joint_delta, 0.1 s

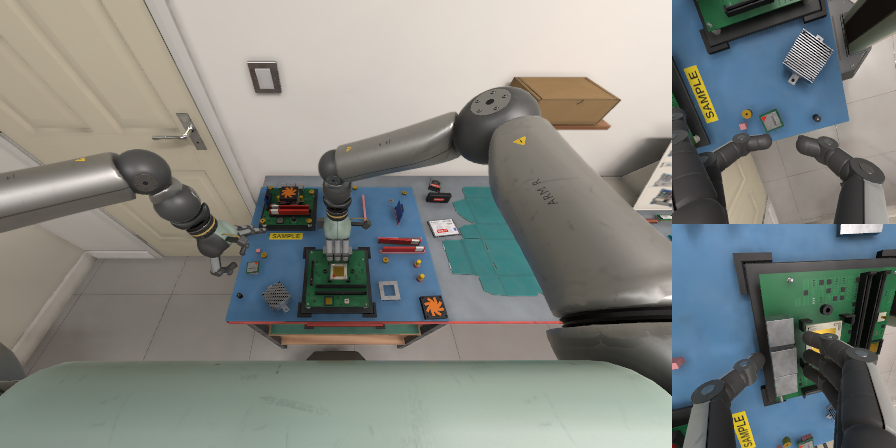R joints 97 2 -125 83 -58 23 -8, 478 -3 60, -21 -1 -98, -98 0 21, 44, tips 0 -32 145, 23 29 147, 0 30 147, -23 30 147. L joints 93 65 -105 123 -71 3 126, 409 267 128, -4 -19 -98, -94 35 -3, 24, tips 0 22 129, 23 -103 129, 0 -20 130, -23 -103 129. Torso joints 773. Base. Head 0 54. Camera 128 2 690, 58 0 -81, 0 -100 0

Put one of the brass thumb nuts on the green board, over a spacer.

R513506508515493499506501t500500500i500500500m500501500r500501500 L500500500500500500500501t500501500i500500500m500500500r500500499
